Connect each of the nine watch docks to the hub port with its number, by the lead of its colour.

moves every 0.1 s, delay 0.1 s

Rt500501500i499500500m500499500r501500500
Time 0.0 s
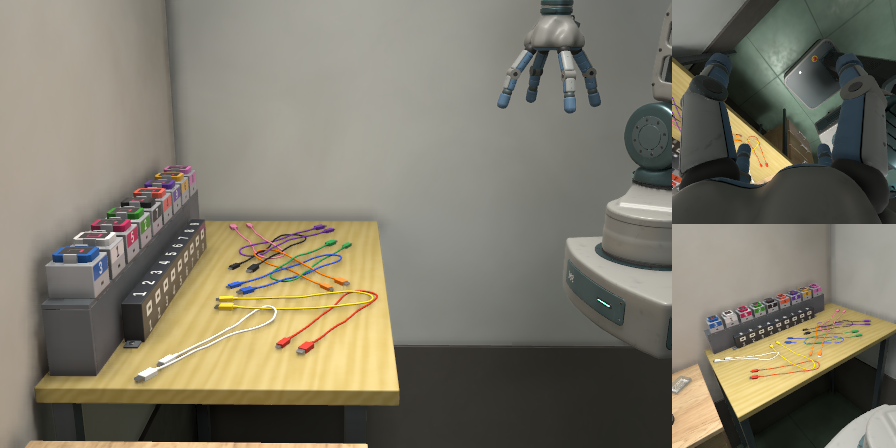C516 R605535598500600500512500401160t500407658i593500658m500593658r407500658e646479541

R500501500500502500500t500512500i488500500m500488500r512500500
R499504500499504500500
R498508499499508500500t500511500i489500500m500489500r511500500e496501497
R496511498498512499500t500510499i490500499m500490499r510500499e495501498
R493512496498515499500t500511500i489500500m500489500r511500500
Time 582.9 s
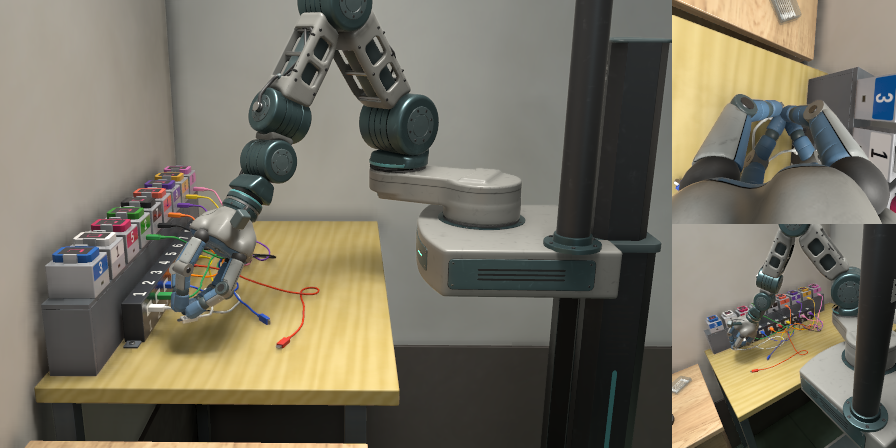C516 R445604497457574449416488553008t500483658i506500656m500511658r493500656e499492554

R506521491500491501500t500522487i472500479m500468477r527500480
R504517494t500524485i469500476m500466474r530500477
R504515496t500519489i476500483m500472481r524500483
R502510498t500514493i484500490m500480488r516500490
R500506500t500512494i486500492m500483490r513500492
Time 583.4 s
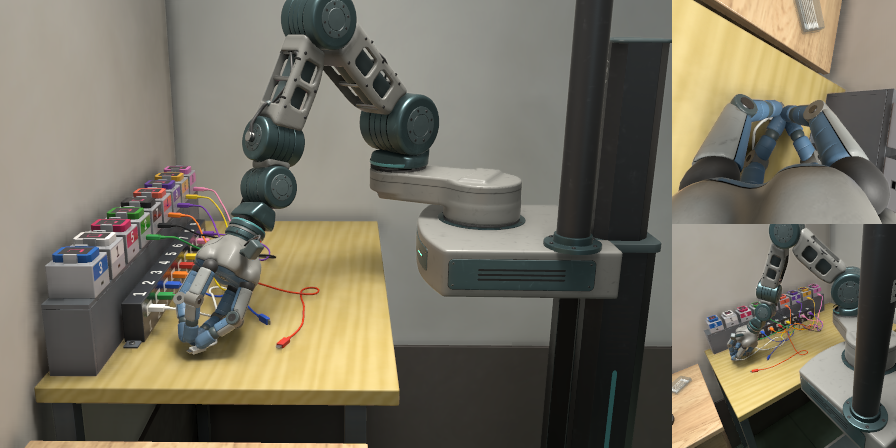C516 R448612493460574445412487546009t500483658i507500656m500511658r492500656e494498550

R500503500t500509496i492500495m500488493r508500495
Rt500503498i502500498m500498497r498500499
Rt500499500i509500501m500505499r491500501
Ri510500501m500505500r491500502
Rr491500502
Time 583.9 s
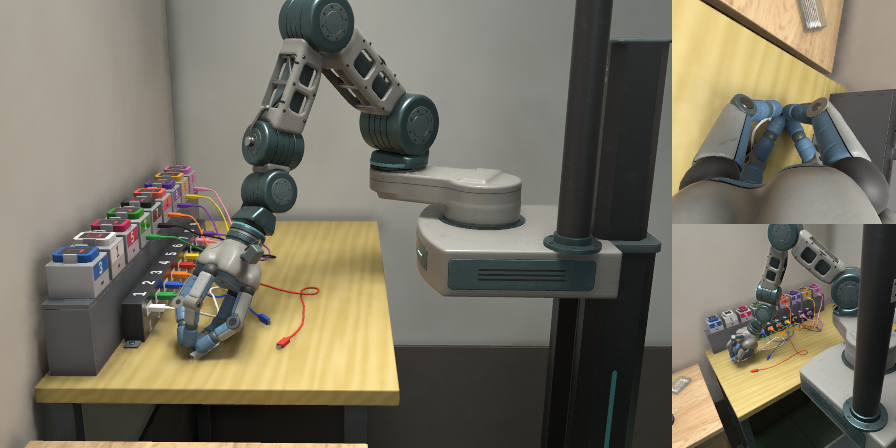C516 R448613493460574445412487546013t500483657i513500657m500515657r486500656e493499550

R500500501
R501501501m500501500r495500501
R501501502
R501501502r499500500
R501502501r501500500
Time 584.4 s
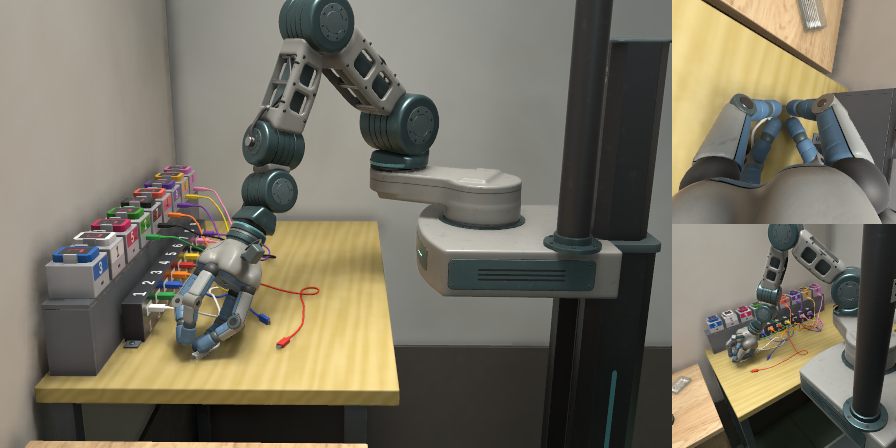C516 R448613494460574445412487546015t500483657i518500657m500517657r481500657e493499550

R501502501
hold
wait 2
R501500501500498500500t500498501
R501499501500497500500
R502499502
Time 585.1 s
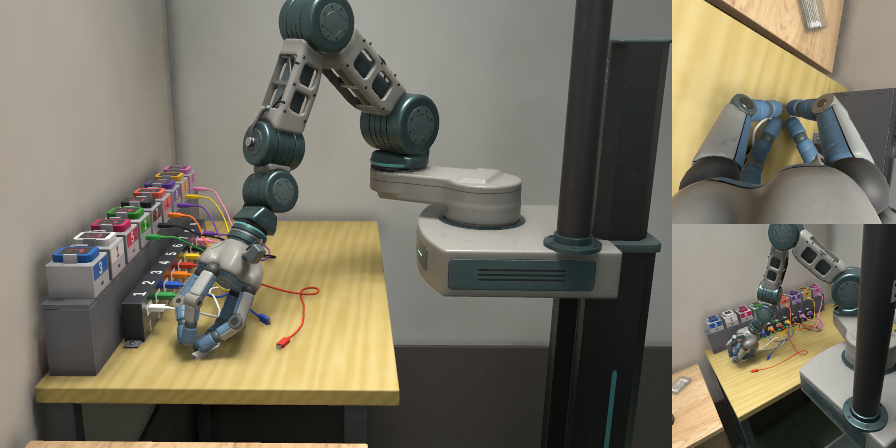C516 R449613494461573444412487545015t500483657i518500657m500517657r483500657e493499551

R503501503500499500500
R502502502
R501503501t500506500i495500500m500495500r505500500
R500503500
R500503500t500504499i495500500m500495500
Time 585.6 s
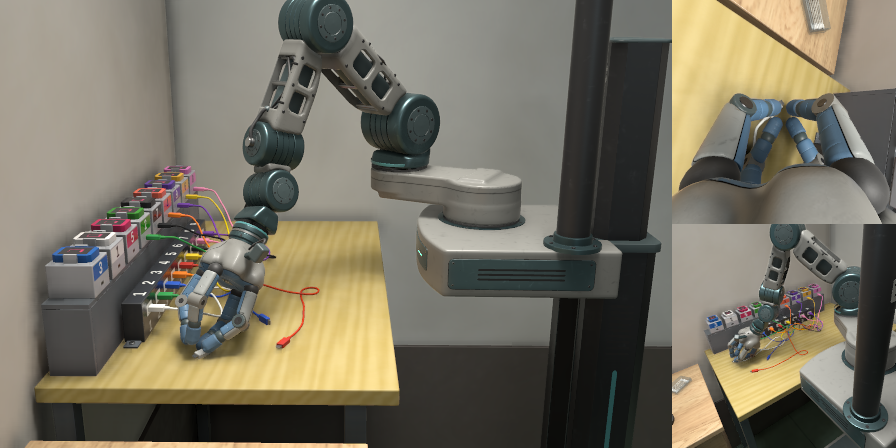C516 R449614495462573444411487544013t500483658i516500658m500516658r485500657e493499552

R500504500t500500499i495500500m500495500r505500500
R500505500i495500500m500495500r506500500
R500505500501500500500i495500500m500495500
R500505500i494500499m500494499r507500499
Rt500505498i492500496m500492496r508500496
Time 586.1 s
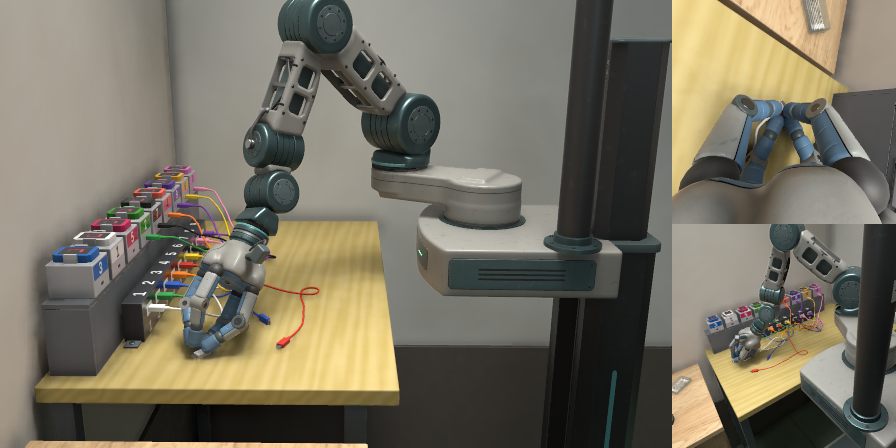C516 R449614495462573444411487544009t500483658i511500659m500511659r488500659e492500551

R500503500t500514493i480500487m500479487r521500487
R500499500t500522487i469500476m500468476r532500476
R500494500t500524484i466500473m500465472r535500473
R499487499t500521487i470500478m500469476r530500478
R499484498t500515491i479500485m500476484r521500486
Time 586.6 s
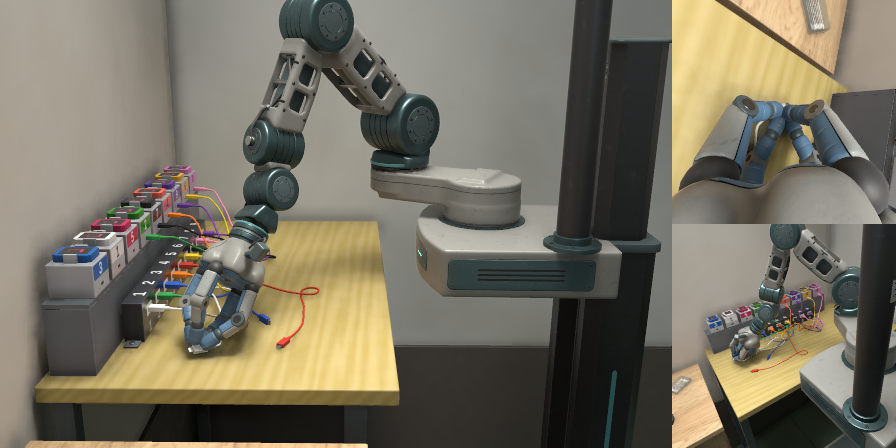C516 R449611495462574444411487543005t500485657i508500657m500510658r492500656e494498552

R498483498i479500486
R498484498t500517490i477500484m500474483r523500485
R498487498t500515492i480500487m500477486r520500488
R498492498t500512494i483500490m500481489r516500491
R499496499t500515492i480500487m500477486r520500488
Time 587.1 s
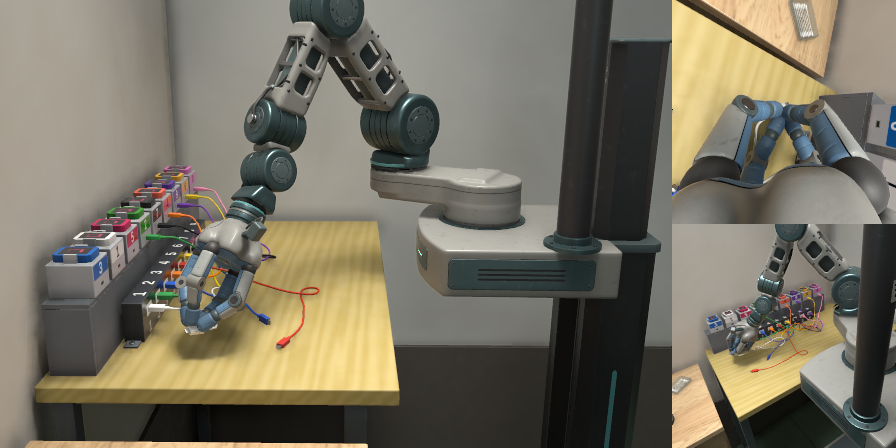C516 R449604494462574444411487543006t500485657i508500657m500510658r492500656e498493555

Rt500513493i482500488m500479487r518500489
Rt500511494i485500491m500482489r515500491
hold
R500499500
R500493500499501499500
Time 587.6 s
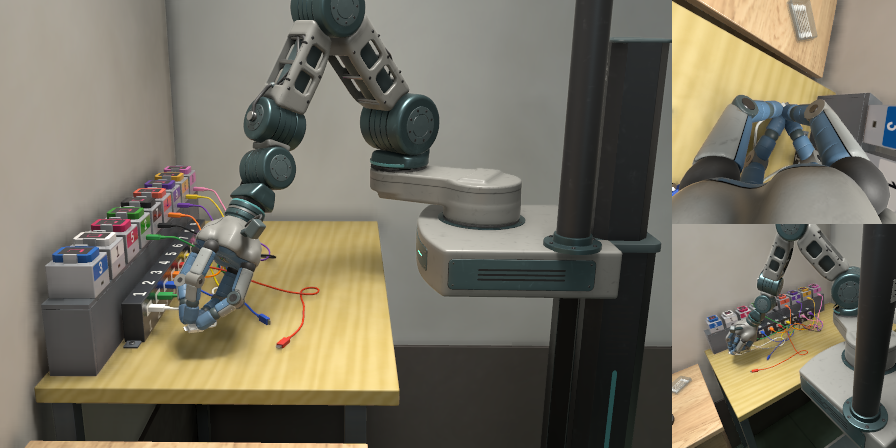C516 R448604494462574444411487543007t500485657i508500657m500511658r492500656e498493555

R500485501498503498500
R498477504496507496500
R497472506495511495500
R494473510493514494500
R492476512492515493500t500512493i483500489m500480488r516500490
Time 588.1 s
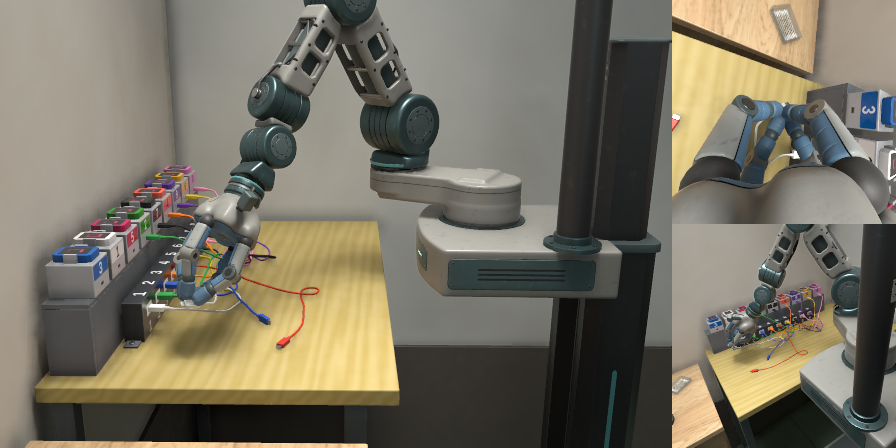C516 R447592496459572444418497557007t500485657i508500657m500511658r492500656e505487561

R489481514491516493500t500511494i485500491m500482489r515500491
R488485514490516494500
R486489515490516495500
R484492516490516496500
R482496516489516497500e498503508
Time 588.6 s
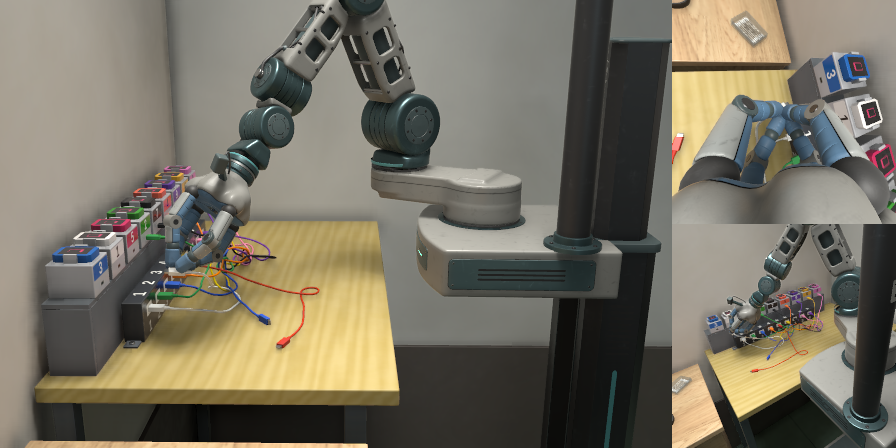C516 R440585504450568445438517577007t500485657i508500657m500511658r492500656e508484567

R481499515489516497500t500514493i482500488m500478487r518500489
R480501515490514498500t500512493i483500489m500480488r516500490
R479504512492512498500t500513493i482500488m500478487r518500489
R480507509494508499500i484500490m500480488r516500490
R482506506496505500500t500511494i485500491m500482489r515500491
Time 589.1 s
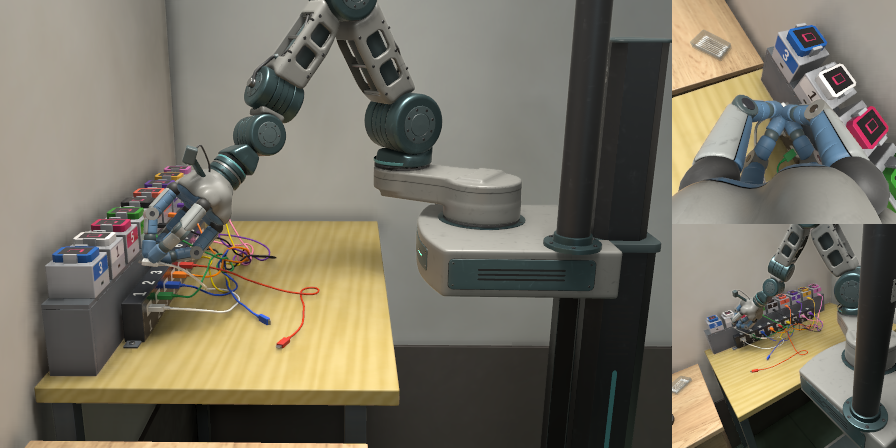C516 R429586511441561447459533585007t500485657i508500657m500511658r492500656e502487568

R486505504
R491504501500501500500
hold
hold
R500500500
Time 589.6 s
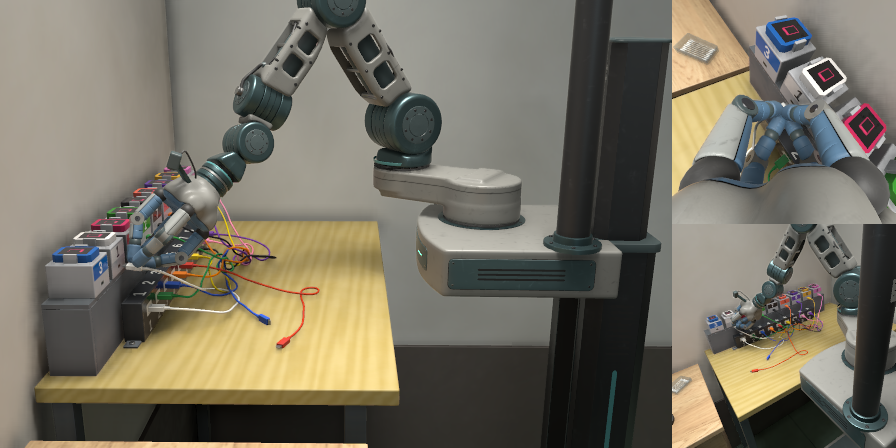C516 R425587512440560448461534585007t500485657i508500657m500511658r492500656e499489568

R500500500
hold
R498500501499501500500
R497500501498501499500
R496500501
R497500501
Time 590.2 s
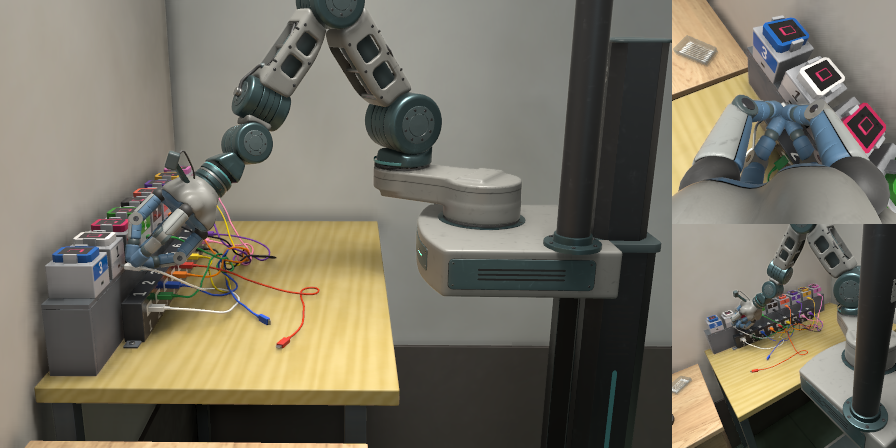C516 R423587512440560448462536585007t500485657i508500657m500511658r492500656e498490568

R498500500
R497500500
R497500500
R496499500t500513493i482500489m500478487r518500489
R495499500t500516491i479500486m500475484r521500486
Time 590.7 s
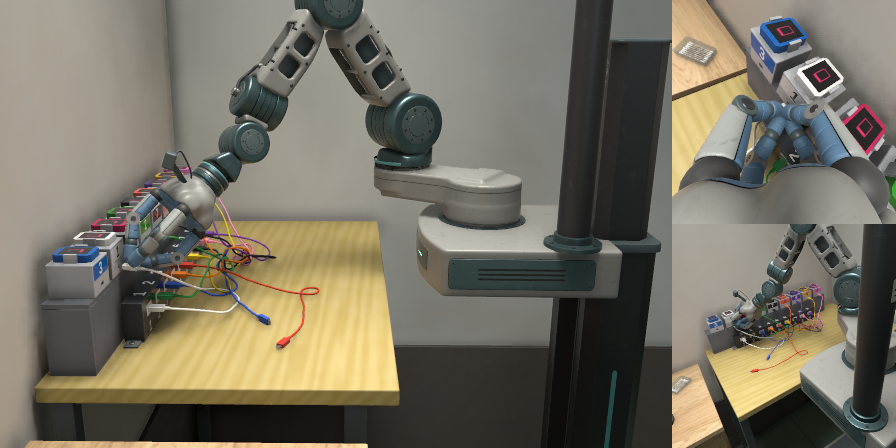C516 R423587512440560447462536585007t500485657i508500657m500511658r492500656e498490568

Rt500518490i475500483m500472481r524500484
R495500501t500520488i473500480m500469478r527500481
Rt500522486i470500477m500466475r530500478
Rt500523485i469500475m500465473r531500476
Ri469500476
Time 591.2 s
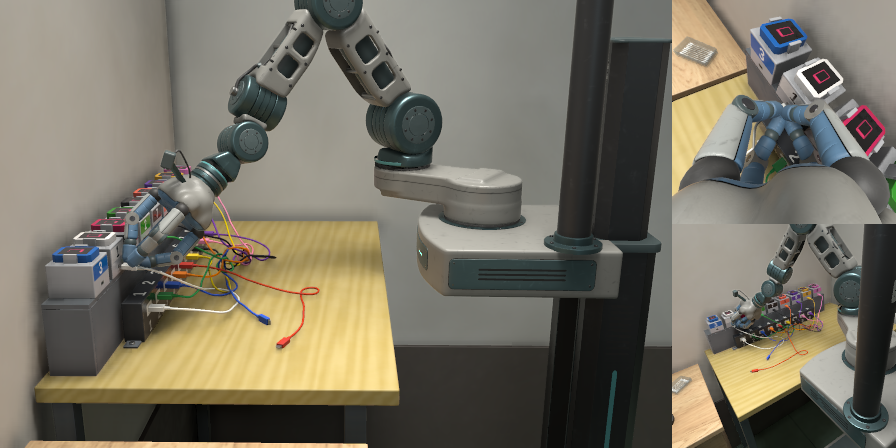C516 R423587512440560447461536585006t500485657i507500656m500510658r492500656e497490568

hold
R495500501
R494500501
hold
R493500500
R492500500
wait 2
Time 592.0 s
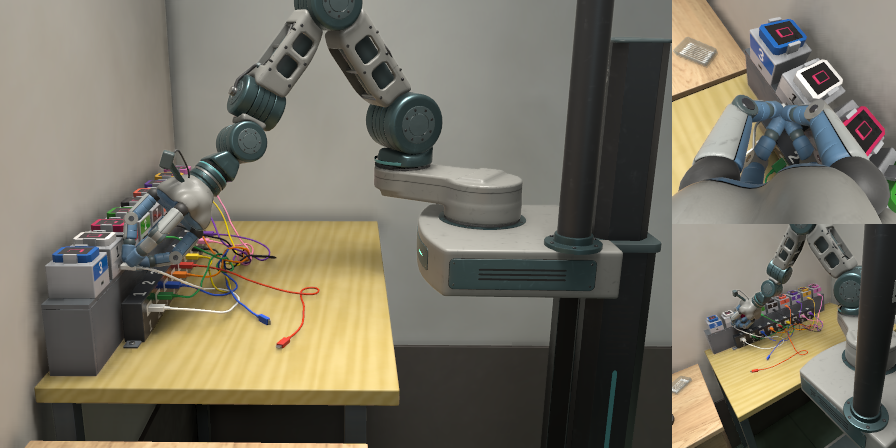C516 R422587512441561447461536585006t500485657i507500656m500510658r492500656e497490568

R492500501
R491500501
hold
R491500501
hold
hold
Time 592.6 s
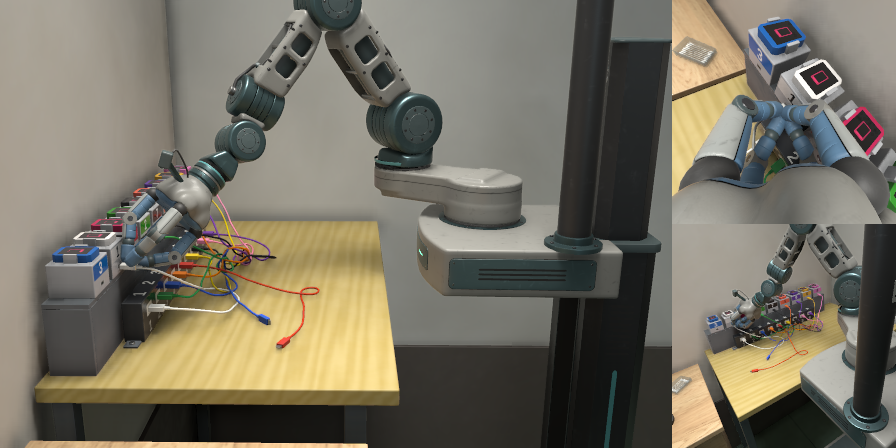C516 R422587512441561447461536585006t500485657i507500656m500510658r492500656e497491568

R492500500
hold
hold
R496500500t500522486i470500477m500466474r530500477
R500500499500500500500t500516490i479500485m500476483r521500485
R501500499502499500500t500503497i499500496m500496494r502500496
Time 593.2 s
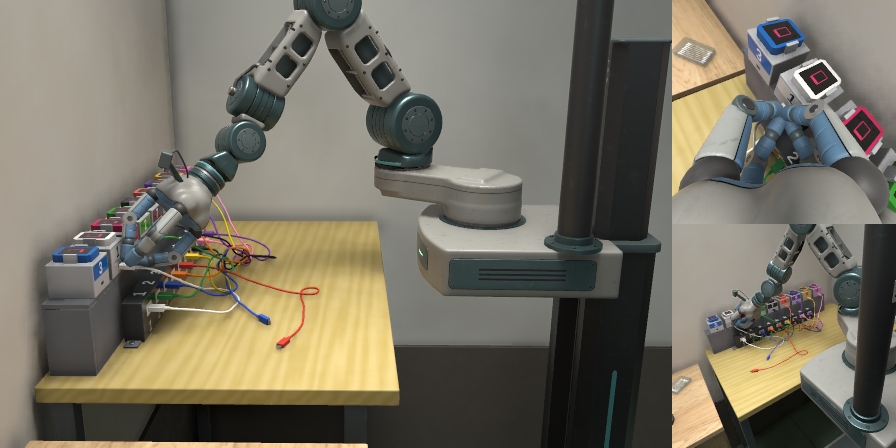C516 R422587512440560447462536585006t500485657i507500656m500510658r492500656e497490568

R502499499505499501500t500494500i514500501m500510499r487500501
R503498498510499502500t500492501i516500502m500512500r485500502
R505497497515498502500t500492501i518500503r485500503
R504496496517498503500i516500503r492500502
R503497496517499503500t500499500i514500503r498500501
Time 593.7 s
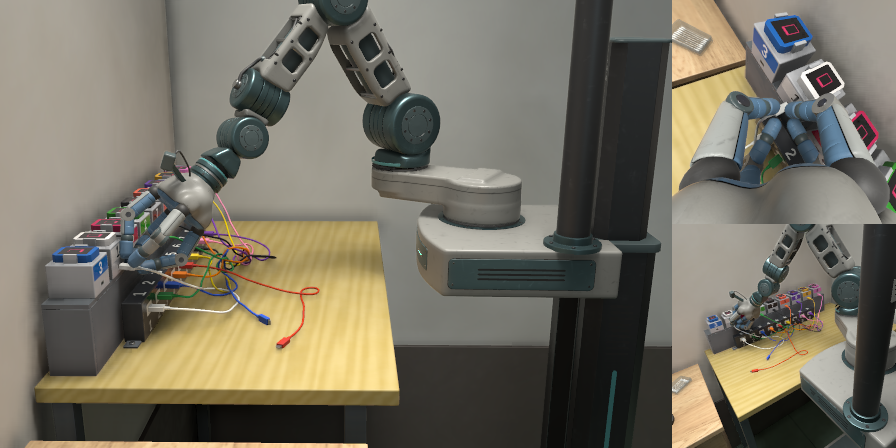C516 R423587511440566456459521589025t500477657i518500655m500521657r478500657e502487563

R503498496517499503500i512500503
R502499495518498504500t500501500i510500503
R501499495518498504500i507500503
R501500495518499503500
R501501494517499503500i503500502
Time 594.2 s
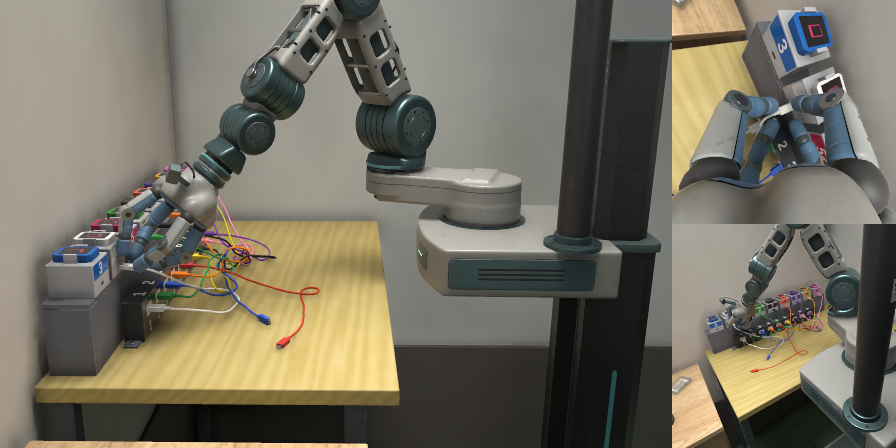C516 R425586510436573476455490589026t500477657i528500658m500523657r477500658e505486553

R500502494517498504500i502500502
R500502496518498504500i500500501
R499501497518499503500i499500501
R499501496517499503500i498500500
R499501497516499503500i497500500
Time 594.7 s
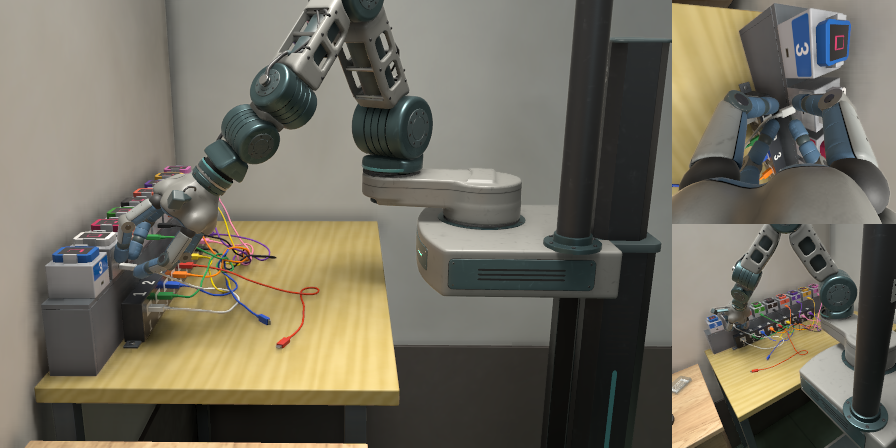C516 R425587508432573497454461580026t500477657i527500659m500523657r477500658e505488539

R499501499510499502500i497500499
Ri497500499
hold
Ri498500499
Rt500505500i494500499m500496500r506500499
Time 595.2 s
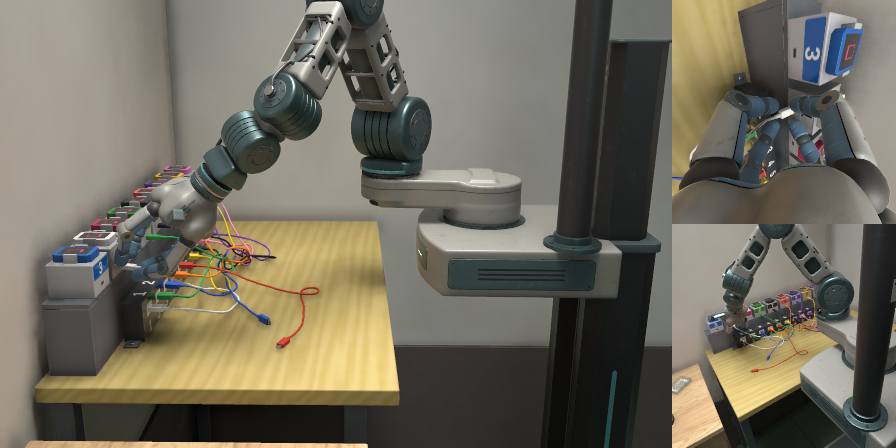C516 R424587508430571504454450574026t500477657i524500658m500523657r477500658e505489535

R501500500
R502500500t500505500i495500500m500496500r505500500
Rt500505500i495500500m500495500r504500500
R501500500t500505500i496500500r504500500
Ri496500500m500495500
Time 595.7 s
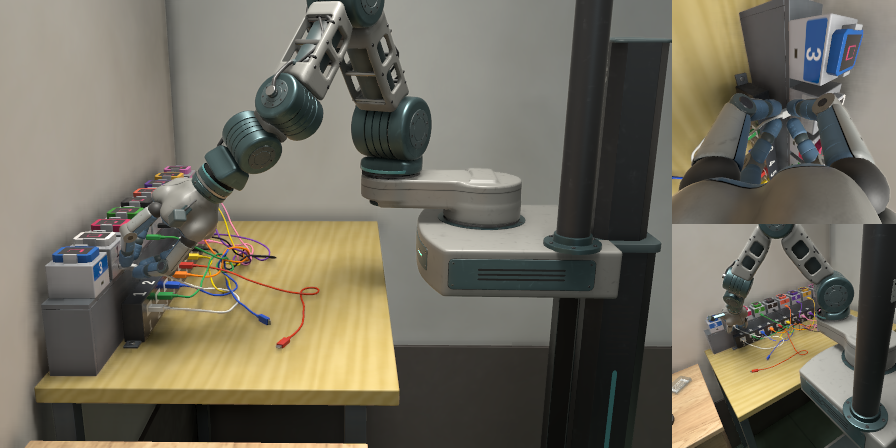C516 R425587507430571504454450574015t500484657i517500657m500518657r483500657e505489535

Rt500503499i495500498m500495498r506500498
R498498501500498501500t500509495i487500493m500487493r514500493
R496498502500496501500t500513493i482500490m500483490r520500489
R495498502500497500500t500510495i487500494m500488494r516500492
R494499502i490500495m500491496r514500493
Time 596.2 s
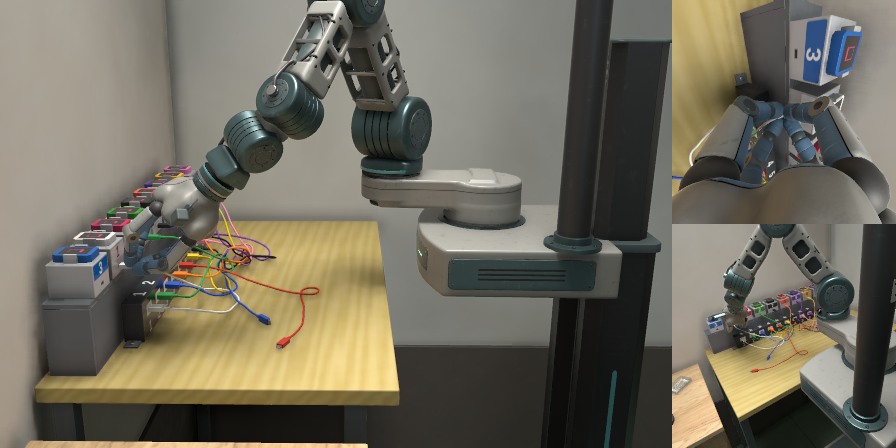C516 R425587508429571502452450572004t500487657i510500655m500510655r486500657e505489537

R492500502t500508496m500492496
R491500502500500501500i492500495r513500494
Rt500507497i492500496m500493496r512500494
Ri493500497m500494497r511500495
hold
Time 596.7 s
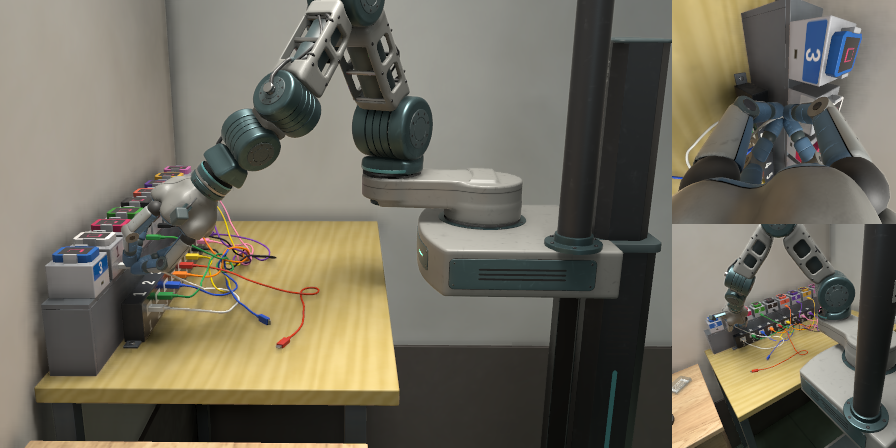C516 R424587508430571501451450571004t500487657i510500655m500510655r486500657e505489537

Rt500506497i494500497m500495497
R494500501i495500497m500496498r510500495
R497500500t500505498r509500496
R500500499i496500498m500496498
R501500499t500502498i499500499m500500499r505500497
Rt500495500i507500501m500507501r498500499
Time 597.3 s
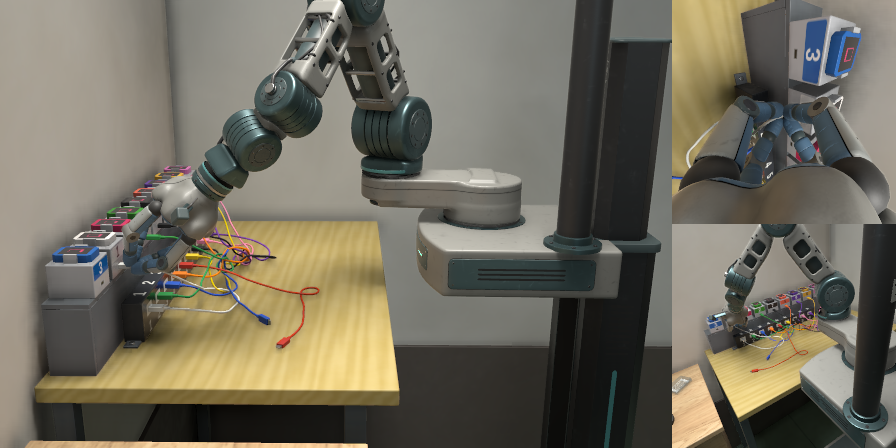C516 R425587508429571502451450572005t500487657i511500656m500511655r486500657e505488537

Rt500491500i511500501m500511502r492500500
Rt500491501i511500502m500510502r492500500
Rr493500501
hold
Rt500499500r499500500
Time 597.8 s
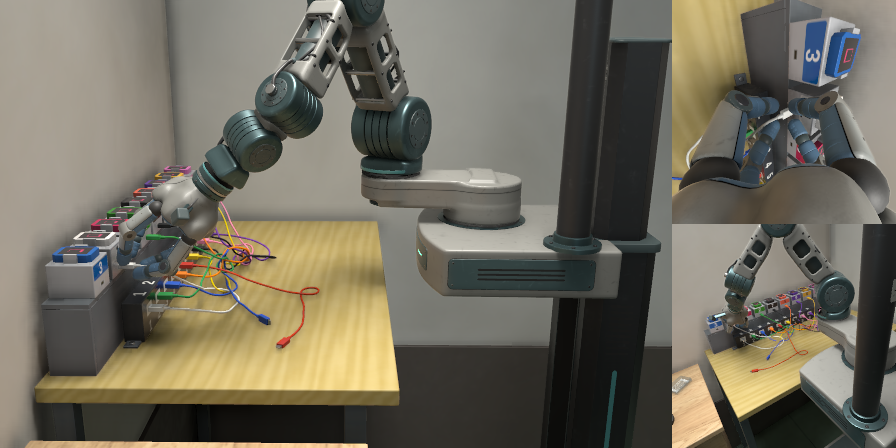C516 R425587507429571501452450572026t500477658i522500658m500522657r477500657e505489537

Rt500501500
Rt500501500
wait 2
R501499500
R504497500
R507495500
R510491500
R513489500
